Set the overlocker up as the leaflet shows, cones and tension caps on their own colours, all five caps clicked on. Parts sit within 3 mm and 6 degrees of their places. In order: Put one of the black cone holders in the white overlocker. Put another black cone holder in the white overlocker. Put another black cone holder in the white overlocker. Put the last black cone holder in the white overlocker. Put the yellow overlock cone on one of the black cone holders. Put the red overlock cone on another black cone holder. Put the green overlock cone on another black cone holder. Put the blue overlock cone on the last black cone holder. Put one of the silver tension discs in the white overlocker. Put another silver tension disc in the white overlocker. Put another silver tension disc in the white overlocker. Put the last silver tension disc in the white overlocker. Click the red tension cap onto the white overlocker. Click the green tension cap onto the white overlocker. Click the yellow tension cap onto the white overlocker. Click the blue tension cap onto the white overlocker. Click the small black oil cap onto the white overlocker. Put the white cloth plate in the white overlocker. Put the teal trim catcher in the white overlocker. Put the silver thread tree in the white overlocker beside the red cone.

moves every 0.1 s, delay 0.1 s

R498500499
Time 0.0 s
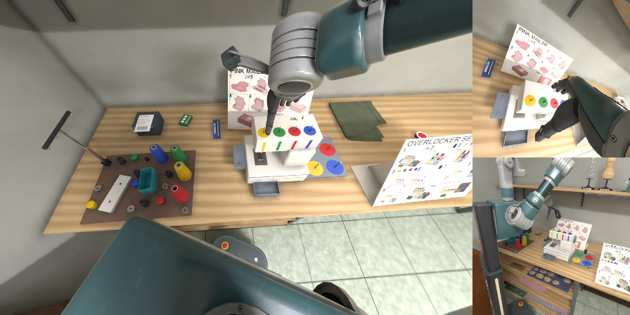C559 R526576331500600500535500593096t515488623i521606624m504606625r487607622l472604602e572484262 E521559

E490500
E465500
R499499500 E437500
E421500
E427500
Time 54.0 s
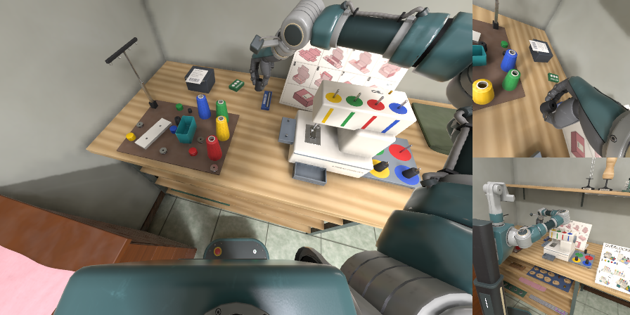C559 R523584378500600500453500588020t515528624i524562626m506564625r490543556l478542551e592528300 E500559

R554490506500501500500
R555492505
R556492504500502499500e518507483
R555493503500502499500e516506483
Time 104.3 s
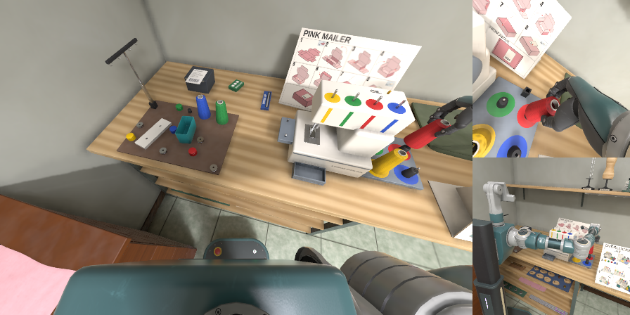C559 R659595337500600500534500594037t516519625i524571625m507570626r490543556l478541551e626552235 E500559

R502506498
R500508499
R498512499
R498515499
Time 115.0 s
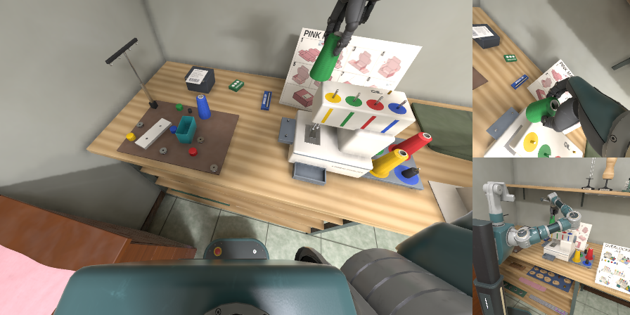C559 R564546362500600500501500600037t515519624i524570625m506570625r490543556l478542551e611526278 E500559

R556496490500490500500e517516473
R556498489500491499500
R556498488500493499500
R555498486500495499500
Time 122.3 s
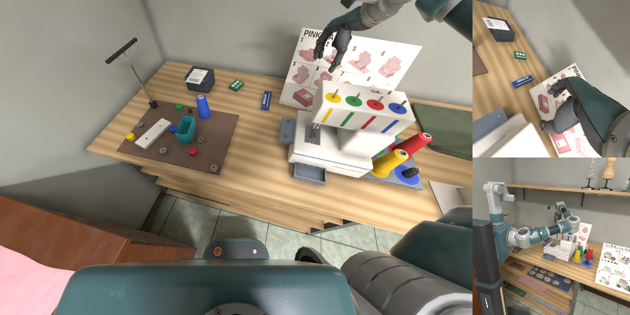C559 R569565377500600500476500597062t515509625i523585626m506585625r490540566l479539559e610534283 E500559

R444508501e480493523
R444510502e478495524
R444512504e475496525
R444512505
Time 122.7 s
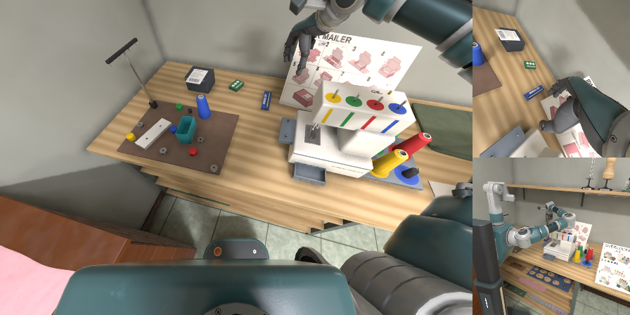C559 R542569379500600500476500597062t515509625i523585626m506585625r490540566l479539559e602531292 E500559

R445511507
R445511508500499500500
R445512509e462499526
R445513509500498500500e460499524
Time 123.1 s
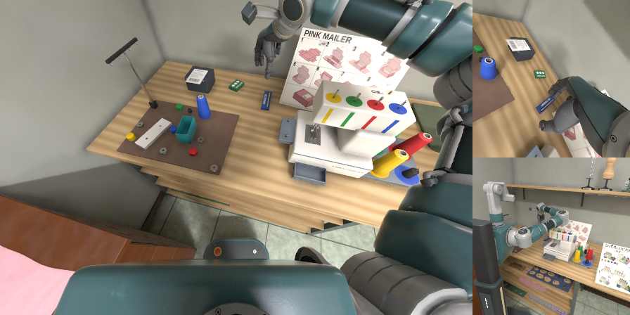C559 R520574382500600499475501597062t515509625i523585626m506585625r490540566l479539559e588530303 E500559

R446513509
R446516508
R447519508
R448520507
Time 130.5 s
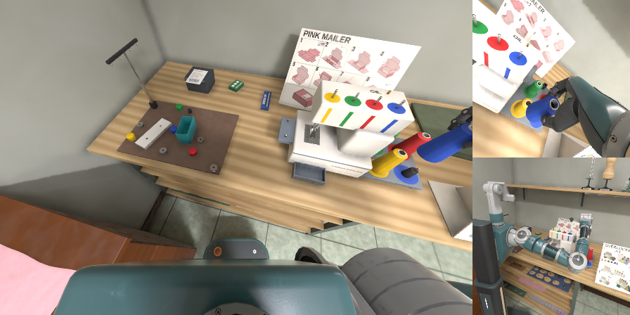C559 R634572311499600500525501597037t516519624i524571626m506571625r490543556l478542551e622567218 E500559

R532532501
R526529501
R519525501
R514522501
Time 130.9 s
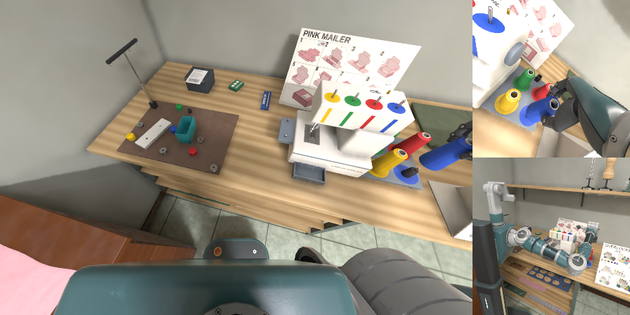C559 R650587312500600499526501596037t516519624i524571626m506571625r490543556l478542551e621568216 E500559

R507518500
R502513500
R500507500
hold
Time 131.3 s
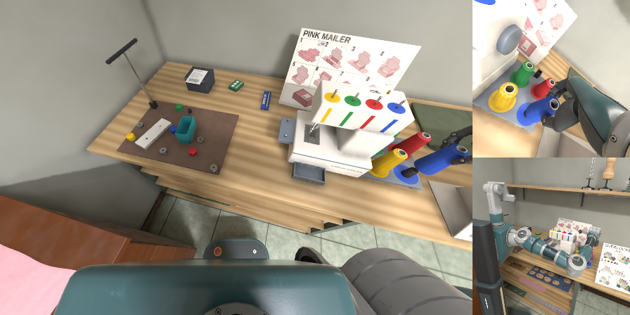C559 R653594312500600499526501596037t516519624i524571626m506571625r490543556l478542551e621569215 E500559

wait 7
R498499500
hold
hold
Rt500514498i499492498
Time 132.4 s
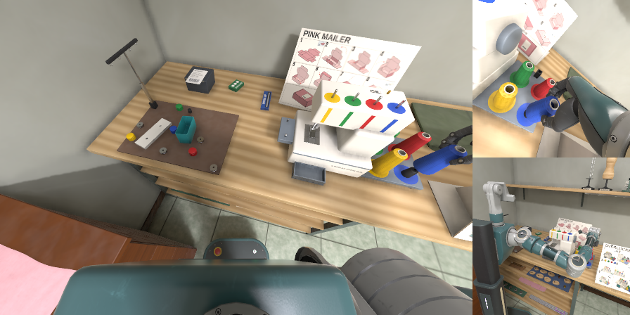C559 R653595312500600500527500596037t516519624i524571626m506571625r490543556l478542551e621569215 E500559

hold
R499499500
R499501501e500503502
R499503501
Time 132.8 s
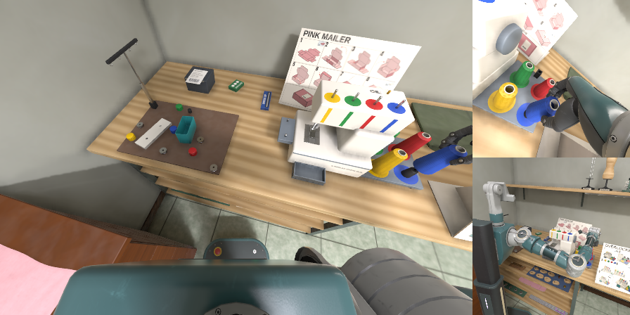C559 R653595312500600500527500596037t515519624i524571625m506570625r490543556l478542551e621569215 E500559

R499506501
R499508500
R499512499
R499515499
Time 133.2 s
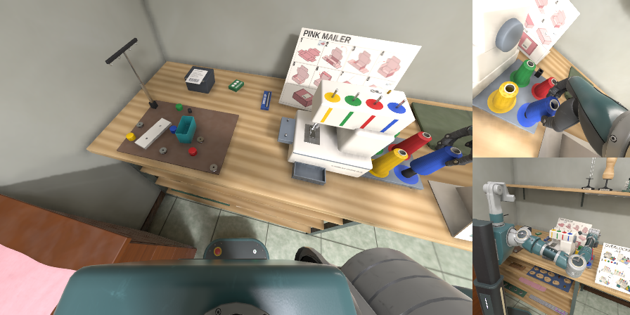C559 R654598313500600499527501596037t515519624i524571625m506570625r490543556l478542551e621569215 E500559

R499518500
R499518500t502515497m500494499
R499517499e498506499
R499514499
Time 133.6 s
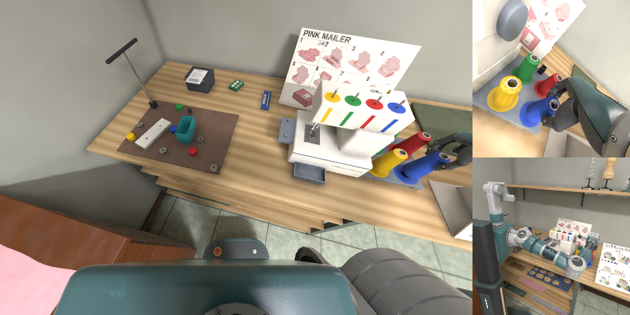C559 R654605313500600499527501596037t515519624i524571625m507570625r490543556l478542551e620570214 E500559

R499510500
R498506500
hold
R499500499
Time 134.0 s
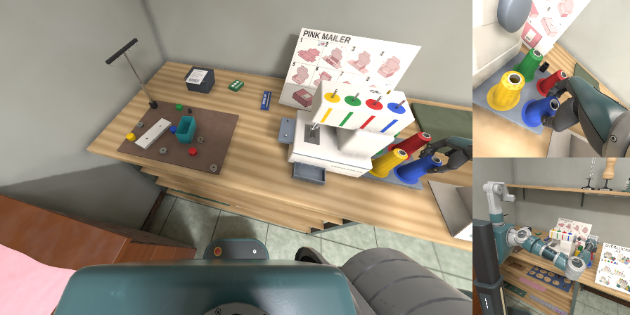C559 R653610313500600500527500596037t516519624i524571625m507570626r490543556l478542551e620572213 E500559

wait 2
R499501500t500511498i499494498m500495498
R499502500t500504500i500498500m500498500
Rt500499500i500501500m500501500
R499500499t500499500i500501500m500502500
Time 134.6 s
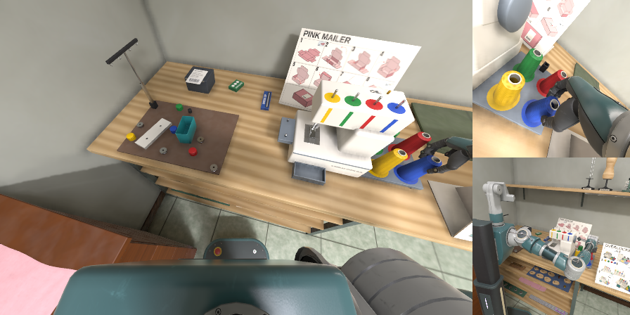C559 R654610313500600500527500596038t516518625i524571625m507571626r490543556l478542551e620572213 E500559

R499498499t500499500i500502500m500502500
R498495500t500498500i500503500m500503500
R498488500t500496500i500504500m500504500
R500480501500501500500t500497500i500504500m500504500r500500501l500500501
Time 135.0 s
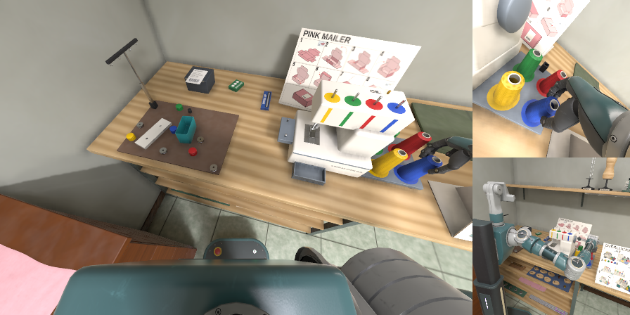C559 R654609313500600499527501596043t516516625i524574625m507574626r490543556l478542551e620572213 E500559

R505469506500505500500t499500500m500503500r500498504
R510460511500509500500t500502500r500499503l501498505e508487519
R518456515500511500500r500498506l500499503e509484525
R526458516500511500500t500501500r500499505l501497504e509481529
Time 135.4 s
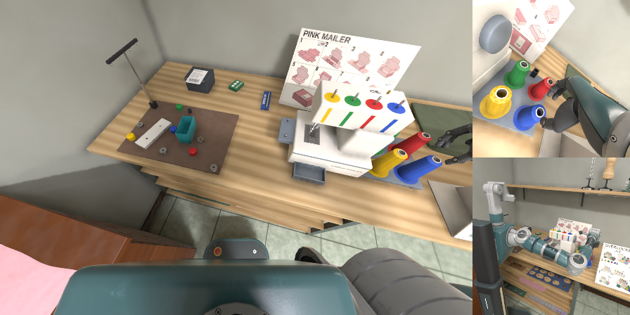C559 R657595316500600500535500594048t515515625i524577625m507577626r490542559l479540554e622568217 E500559

R532461515500510500500r500500504l501498503
R534463514500508499500r500500502l501499503
R534467512500506499500r500500502
R532471510500505499500r500500502
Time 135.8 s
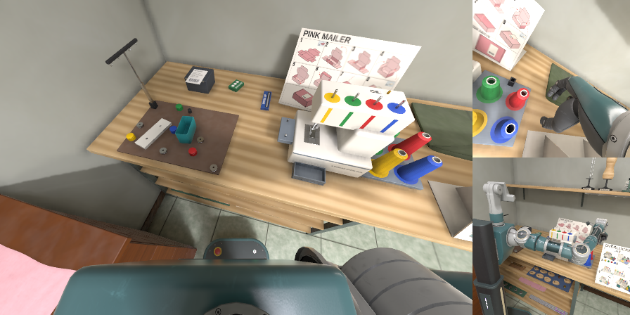C559 R671580322500600500547501588047t515516625i524577625m507577626r490541564l479538558e625559229 E500559

R529475508500505500500r500500502l500500501
R525478506500505499500
R521482504500505499500
R517485503501505499500
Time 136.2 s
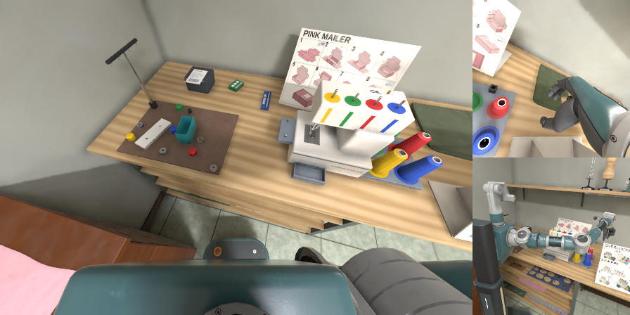C559 R682571326499600499552501585047t515516625i524577625m507577626r490541566l479539559e625549241 E500559

R512488502
R507491501500502499500
R503495500
R500498499500501500500
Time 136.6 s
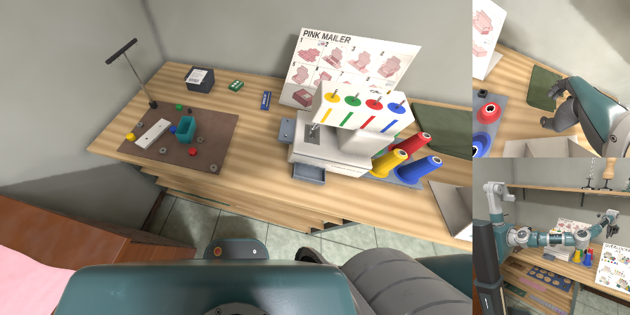C559 R688566327500600500557500582047t515516625i524577625m507578626r490541566l479539559e625544247 E500559

hold
hold
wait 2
R497499498
hold
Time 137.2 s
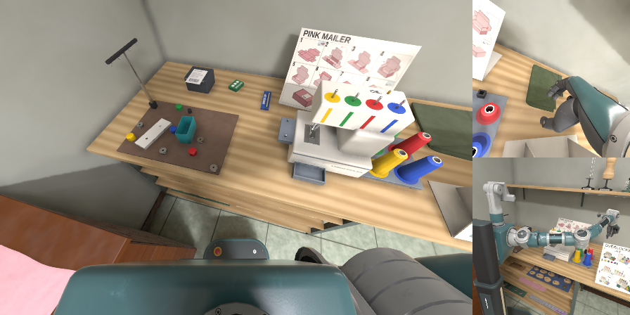C559 R688566327500600500557500582047t515516625i524577625m507577626r490541566l479539559e624543248 E500559

R498499498
hold
hold
B499499500
B492495500
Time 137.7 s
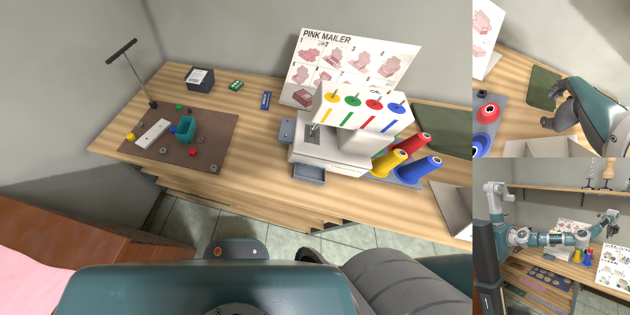C559 R688566327500600500557500582047t515516625i524577625m507577626r490541566l479539559e624543247 E500559

B480487500
B469481500
B468480499
B477485499
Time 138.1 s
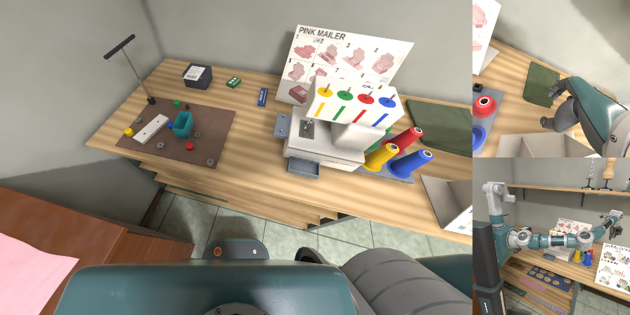C559 R689565326500600499557500582047t515516625i524577625m507578626r490541566l479539559e625543246 E500559

B491494501
B500500506
B503502514
B502501523
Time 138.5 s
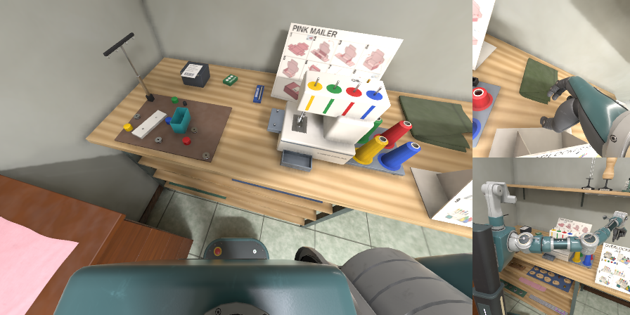C559 R688566328500600500557500582047t515516625i524577625m507577626r490541566l479539559e624544248 E500559

B501501531
B500500538
B499500545
B499500552
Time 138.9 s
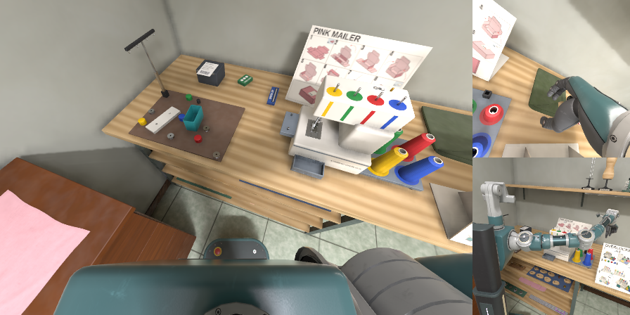C559 R688566327500600500557500582047t515516625i524577625m507577626r490541566l479539559e625543245 E500559

B499500559
B500500565
B500500570
B500500574
